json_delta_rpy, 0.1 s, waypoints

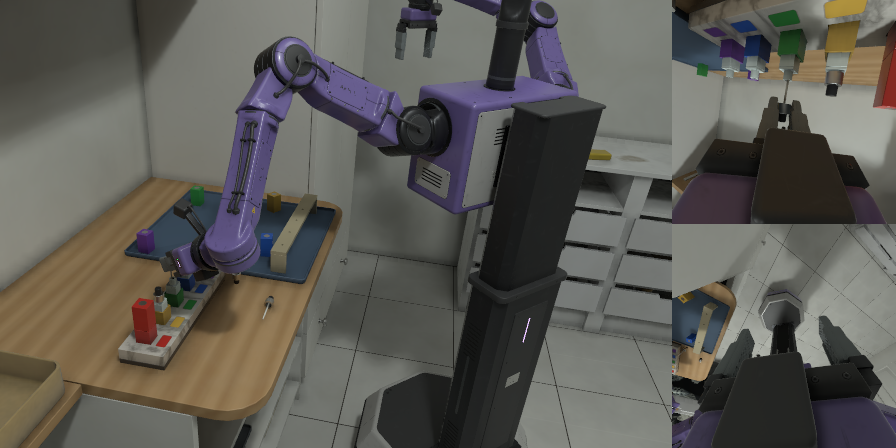R 465 -102 418, 0 0 -100, 0 -100 0, 94. L 136 724 132, 81 25 -53, -29 96 0, 19. Base. Camera -778 986 704, 73 -51 -46, -54 -84 6

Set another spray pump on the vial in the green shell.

{"right": {"position": {"x": 0.1, "y": 0.0, "z": 0.0}}, "left": {"position": {"x": -0.7, "y": -0.6, "z": -5.3}, "rotation": {"roll": -0.1, "pitch": 0.6, "yaw": -0.2}, "grip": 0.13}}
